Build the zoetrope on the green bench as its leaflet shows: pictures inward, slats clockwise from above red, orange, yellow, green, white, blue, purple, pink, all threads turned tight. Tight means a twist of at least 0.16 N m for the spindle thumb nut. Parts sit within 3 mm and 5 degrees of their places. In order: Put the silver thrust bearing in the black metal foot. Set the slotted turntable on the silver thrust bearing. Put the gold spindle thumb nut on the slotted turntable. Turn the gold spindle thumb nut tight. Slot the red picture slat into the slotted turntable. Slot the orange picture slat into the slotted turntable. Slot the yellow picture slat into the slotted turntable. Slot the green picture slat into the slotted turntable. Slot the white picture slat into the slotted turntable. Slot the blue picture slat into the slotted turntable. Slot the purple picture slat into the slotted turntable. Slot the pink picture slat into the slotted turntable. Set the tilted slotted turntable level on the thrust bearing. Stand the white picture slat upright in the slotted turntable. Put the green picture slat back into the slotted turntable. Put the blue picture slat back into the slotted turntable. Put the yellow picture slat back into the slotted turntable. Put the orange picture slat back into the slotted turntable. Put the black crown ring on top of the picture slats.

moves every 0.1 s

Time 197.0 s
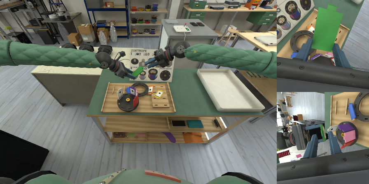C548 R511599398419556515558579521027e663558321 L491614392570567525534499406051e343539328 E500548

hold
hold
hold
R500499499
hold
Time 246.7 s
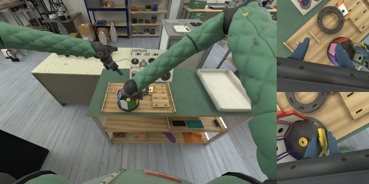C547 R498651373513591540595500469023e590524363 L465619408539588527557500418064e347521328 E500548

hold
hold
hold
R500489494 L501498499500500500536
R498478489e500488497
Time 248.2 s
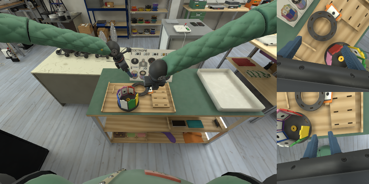C548 R521620369495593536599500514027e629505340 L485623411538591517536503407100e361522341 E500548

R545486507500480500500e553497460 L550508505500518504500e550514534
R549486510500480500500e552499455 L550511505500518504500
R551487515501480500500e551501453 L549514505501517505500
R553489518502481500500e547505453 L547520505502516505500
R551490519503483501500e540508457 L540523505501513504500
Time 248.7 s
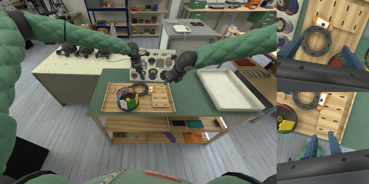C547 R547614376482592534588500547027e657504316 L510631415533594507505505400100e385527356 E500548

R549490520503483502500e540520458 L534527504501511504500
R546490520503484502500e541539460 L526530502501509504500
R545491519503484501500e540553462 L523533501501508503500
R536492514502487501500e528547472 L519535500501506503500
R525494509502491501500e516533483 L516536500501505503500
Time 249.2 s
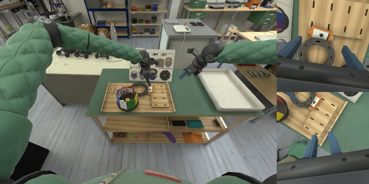C547 R569611386470590531573501569027e677522292 L523649416527596503490505401100e403538364 E500548

R511496504e506517495 L513538500501504503500
R503497501 L513537499501504503500
L511530499501503502500
L508522499501502502500
L504510499
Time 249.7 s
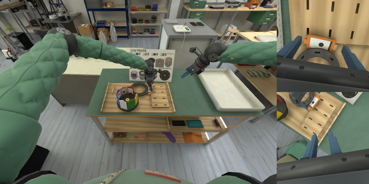C548 R571610387469590531571500570027e680527289 L529665416523597502484506401100e415548367 E500548

hold
hold
hold
hold
hold
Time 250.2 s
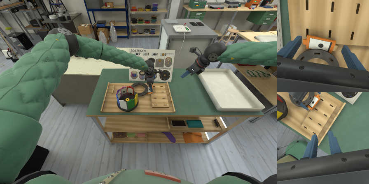C547 R571610387469590532571500570027e680527289 L529665416523597502484506401100e416549367 E500548

R498499499 L498499499
R496499499 L497499500
hold
R497498499 L497498499
L498498498
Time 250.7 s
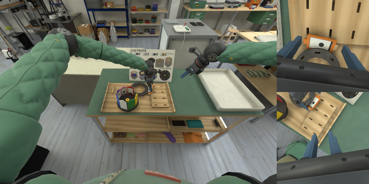C547 R570611387469590532571500570027e680526290 L528666417523597502484506401100e415549367 E500548

hold
L500499499
L501506499
L503515499
L504519499
L504516500
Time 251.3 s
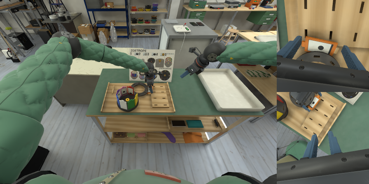C547 R570611387469590532571500570027e680526290 L530671417523597502484506401100e418553368 E500548

L503513500
L501510499
L500505499
hold
hold
L499498499500500500460
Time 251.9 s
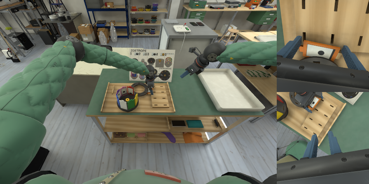C547 R570611387469590532571500570027e680526290 L531676417523597502484506401100e420557368 E500548

L499498499500500500460
L500499499500500500460
L500499498500500500490
L499499498500500500490
L499499499500501499490
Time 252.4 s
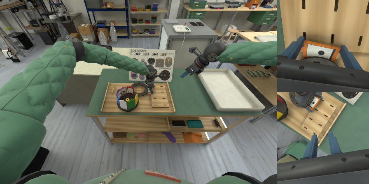C547 R570611387469590532571500570027e680526290 L531676417523597502484506401089e420556368 E500548

hold
L499499499500500500500
hold
hold
hold
L503497498
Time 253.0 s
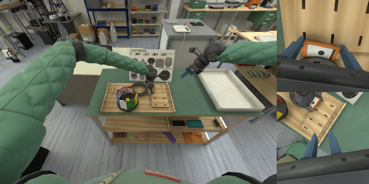C547 R570611387469590532571500570027e680526290 L531676417523597502484506401089e420557368 E500548

L507496497
L510495496
L510494497
L508490497
L505485498
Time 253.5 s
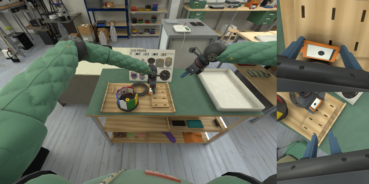C547 R570611387469590532571500570027e680526290 L535674416523597502484506401089e423556368 E500548

L502477498
L500469499501502500500e504487501
L498460500503506500500
L496452500504510501500
L492446499506513501500
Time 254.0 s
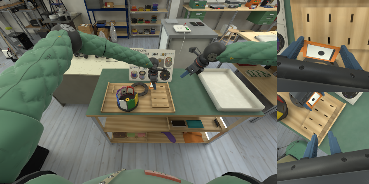C548 R570610387469590532571500570027e680526290 L536657416523597504476509403089e420544368 E500548

R497498499499500500500 L490446497507515501500
R490496503492502502500e491505520 L486449493508516500500
R482493507485505504500e484504532 L483455489509517499500e480477494
R475491511480507506500 L479462485510518498500e472479491
R471488513478508507500 L477466482511519497500e466484489
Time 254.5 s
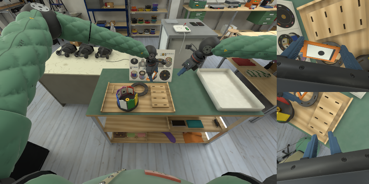C547 R564608390466592517575516564027e675526299 L529633413526596512450524417089e406527364 E500548

R470487513477508509500 L475470478511520496500e461489487
R470485513478508511500 L475472477511519495500e460494486
R470486512479509512500 L475474474510519494500e457499484
R470485513480509513500 L476475474510519493500e454503482
R470486514480508514500 L476476474509520492500e453506480
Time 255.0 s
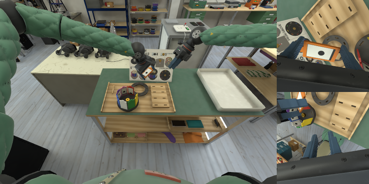C548 R550602397449585488576552539027e665526315 L517619401540590519429544445089e383521354 E500548

R468485515480509516500 L476476475509519491500
R464487515481509517500 L479479478507516492500
R461490513484508516500 L485485484504512494500
R456498507488506513500 L492491490502507496500
R455505500493504509500
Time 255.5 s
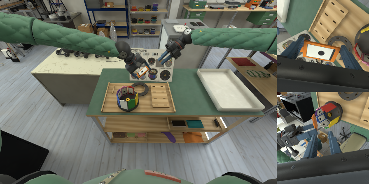C547 R532597405426562473562578509027e657536327 L509610392555582517424557470089e365524344 E500548

R461509495e478514523 L500499498500500500500
R474507494499501501500e483507517
R486504494500501500500e487503512
Re492506508
hold
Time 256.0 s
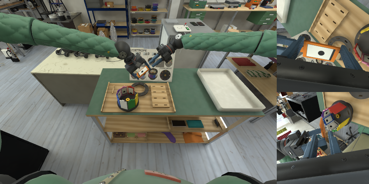C548 R519601403423558473559581505027e652539332 L509610391555582517424557469089e365524344 E500548

hold
hold
hold
hold
R500498499 L500498498
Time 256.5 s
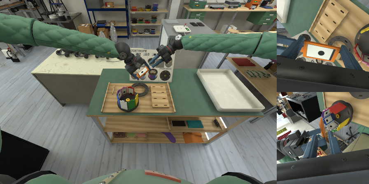C548 R520602403423558473559581505027e652540332 L509611392555582517424557469089e365524344 E500548

hold
hold
hold
hold
R493502497500500500496
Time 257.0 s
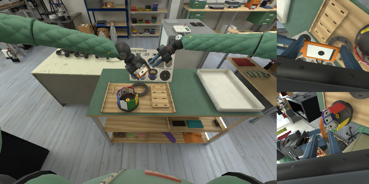C548 R520602403423558473559581505027e652540332 L509611391555582517424557469089e365524344 E500548

R488506495501499500500
R485508494
R484509493
R484509493501500501500
R484509493
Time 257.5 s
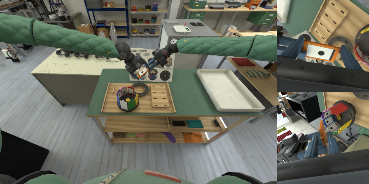C548 R512607400423558473558581506023e649543335 L509611391555582517424557469089e365524344 E500548

R486508494501500500500e486506512
R488506495
R493503496
hold
R499499498
R499499499501500500478
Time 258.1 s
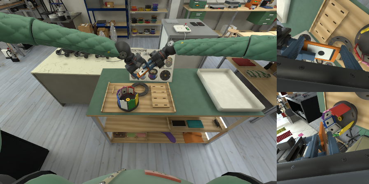C548 R509609399423558473558581507023e647542337 L509610391555582517424557469089e365524344 E500548

hold
hold
hold
R499498498
hold
hold
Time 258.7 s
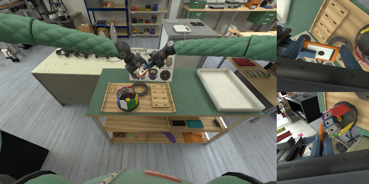C548 R509609399423558474558581508006e647542337 L509610391555582516424558470089e365524344 E500548

L499499499500500500517
hold
hold
hold
L497495497
L492487496
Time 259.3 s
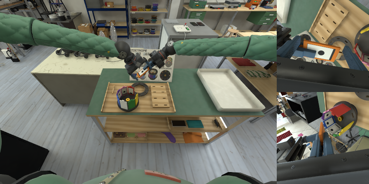C548 R508609399423558474558581507006e647542337 L508610391555582516424557469106e364524344 E500548

L483477494500499500500
L474468492500498501500e480489483
L465470492498493502460e477487479
L460483494494486503460e479490480
R499503497501499496500 L458499498492481504460e483496484
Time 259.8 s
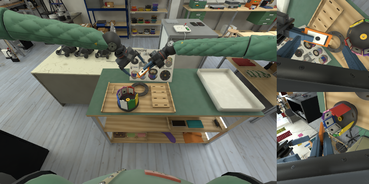C547 R509609399423558474558581508006e647542337 L495598389551584519427554460093e353517333 E500548

R498510496504497490500 L460509501491479504471e487498488
R496515494507495484500 L463515502490479504500
R496517492508494480500 L464517502489478503500
R496518491510494479500 L464517501489478502500
R496518491511494478500 L464516500490478501500e489508492
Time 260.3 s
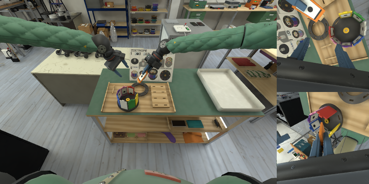C548 R507617396444579476576561521006e637528342 L475606390539590520447540425064e345517325 E500548

R496517491511495479500 L466516499490478500500e489508492
R497517491511495479500 L466516500490477499500e490509492
R498518491512494480500e453470517 L467516500490478498500e489511492
R498519492513494479500e456484518 L467516501490478497500e488513490
R496520492512494481500e462501518 L468516501491478496500e487514489
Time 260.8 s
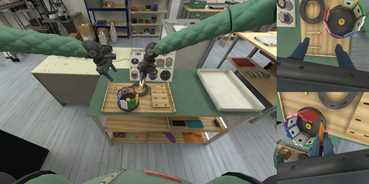C547 R506627392479597491589523539006e617509350 L457615391534592518483525405064e337521318 E500548

R493523491512495483500e461507519 L469516501491478496500e487515489
R488525489509496487500e465518520 L469515501491478495500e486516487
R482527487505498493500e470526519 L469515501492479494500e486516486
R481527487502499497500e473528517 L469516501493478493500
R482521489e476521513 L469515501493478493500e483526482
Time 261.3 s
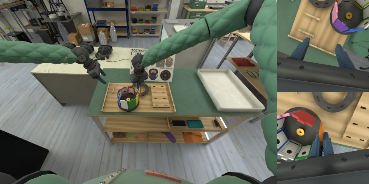C547 R499641387498600503589500546006e602515358 L441624392537591518523509403064e329528307 E500548

R487516492e481517510 L472513500495480493500e483530481
R494512495 L477510500496484494500
R499508497 L486505500498489496500
L495502500
hold
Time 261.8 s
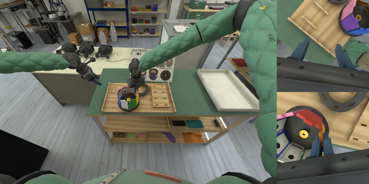C547 R495647385498600503589500546006e598519360 L431629393540589521547500412064e323537299 E500548

hold
L501498499500500500500
hold
hold
hold
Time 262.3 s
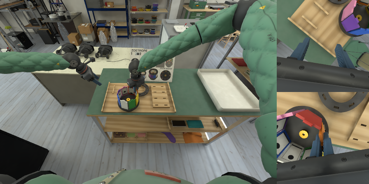C547 R495647385498600503589500546006e598519360 L430629393540589521547500412064e322537298 E500548

L502498498
R503499498 L504498498
R504499498 L504498498
hold
hold
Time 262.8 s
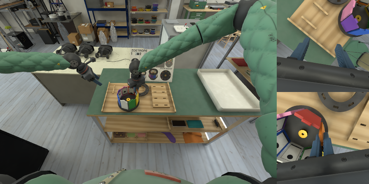C547 R496647385498600503589500546006e598519360 L431629393540589521547500412064e322537299 E500548

hold
hold
R501499500 L501498499
R501500501
R501502500
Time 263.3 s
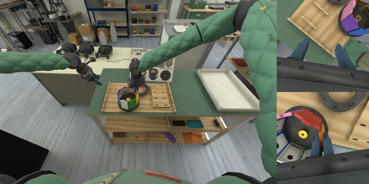C547 R496648386498600503589500546006e598519360 L431629393540589521547500412064e322537299 E500548

R501504499
R501505499
R501504499
R501504498
hold
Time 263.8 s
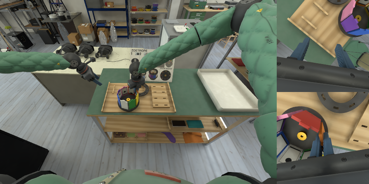C547 R495650386498600503589500546006e598521361 L431629393540589521547500412064e322537299 E500548

hold
R501499499
hold
hold
hold
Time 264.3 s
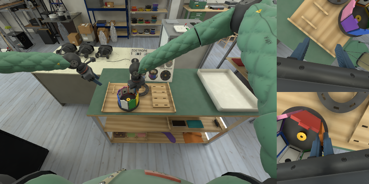C547 R495651386498600503589500546006e597521361 L431629393540589521547500412064e322537299 E500548

R501499498
R501500498500500500517
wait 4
R501499499
hold
hold
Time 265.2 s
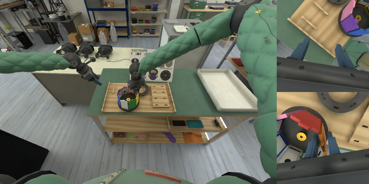C547 R495651386498600503589500546023e597522361 L431629393540589521547500412064e322537299 E500548

hold
R501488499
R501476499
R501464500e504484495
R503459503501500501500e505483494
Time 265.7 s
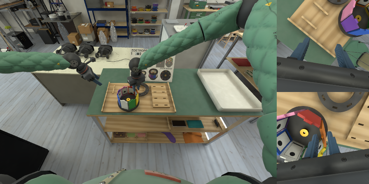C547 R495641386498600504589500546023e599517359 L431629393540589521547500412064e322536299 E500548

R505460514502496502500e510486493
R509468525504492503528
R511484532506488504500
R511495535508485505500
R510503534508484506500
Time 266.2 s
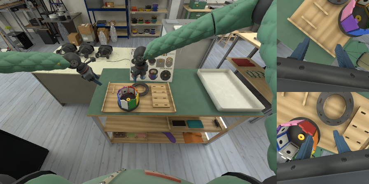C547 R499631401490599512578501562051e608513355 L431629393540589521547500412064e322537299 E500548

R510503534508483506500e513521501
R509503532508484507500e512523501
R509503532508484508500e514525500
R509505531507484508500
R510507533506484508500
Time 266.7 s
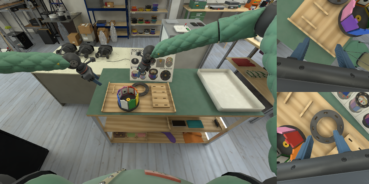C547 R503634419473594519557500582051e618523354 L431629393540589521547500412064e322537299 E500548

R509515534505484509500
R510524534505484509500
R509536528504488507500
R507545521503492505500
R504550514e486546508
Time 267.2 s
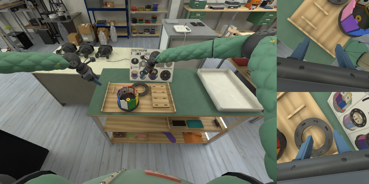C548 R507652434458589516537501593051e622545354 L430629393540589521547500412064e321537298 E500548

R503547508
R502535504
R502527501
R501512500
R502503499
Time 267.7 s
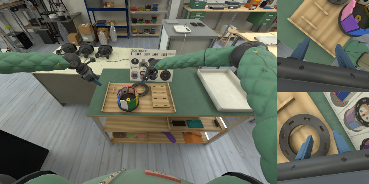C548 R508667436458589517537500593051e619557355 L431629392540589521547500412064e322537298 E500548

hold
hold
hold
hold
R500499499
hold
